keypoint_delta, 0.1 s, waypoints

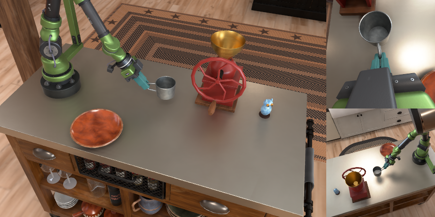R -67 840 1012, 58 82 -6, -11 1 -99, 7. Camera 927, 0 69 72, 100 -1 0

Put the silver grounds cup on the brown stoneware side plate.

R426489421496502512503501526
